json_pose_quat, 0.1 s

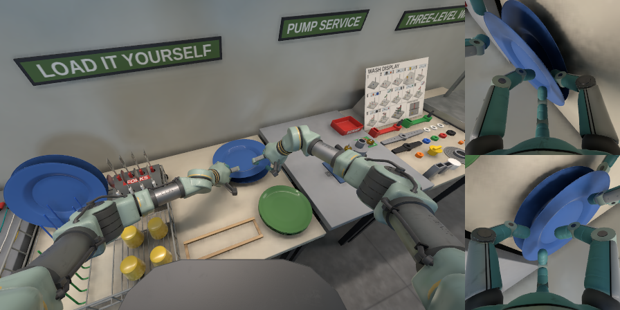R 674 -127 839, 32 39 -86, 55 67 50, 43, tips 0 -30 133, 25 15 132, -25 15 133. L 645 7 818, 68 -41 -60, -61 14 -78, 28, tips 0 22 147, 20 -11 147, -19 -11 146. Base. Head 0 46. Camera 109 -1 1472, 69 0 -72, 0 -100 0
{"right": {"position": [0.674, -0.127, 0.839], "rotation": [0.087, 0.327, 0.908, 0.246], "gripper": 0.043, "thumb": [0.000, -0.030, 0.133], "index": [0.025, 0.015, 0.132], "middle": [-0.025, 0.015, 0.133]}, "left": {"position": [0.645, 0.007, 0.818], "rotation": [0.179, -0.513, 0.734, -0.408], "gripper": 0.028, "thumb": [0.000, 0.022, 0.147], "index": [0.020, -0.011, 0.147], "middle": [-0.019, -0.011, 0.146]}, "base": [0.000, 0.000, 0.000], "head": [-0.001, 0.798]}

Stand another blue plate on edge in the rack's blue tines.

{"right": {"position": [0.673, -0.127, 0.840], "rotation": [0.087, 0.327, 0.909, 0.245], "gripper": 0.041, "thumb": [0.000, -0.027, 0.131], "index": [0.026, 0.015, 0.132], "middle": [-0.025, 0.015, 0.132]}, "left": {"position": [0.643, 0.006, 0.817], "rotation": [0.180, -0.512, 0.731, -0.413], "gripper": 0.022, "thumb": [0.000, 0.017, 0.147], "index": [0.015, -0.009, 0.147], "middle": [-0.016, -0.009, 0.146]}}
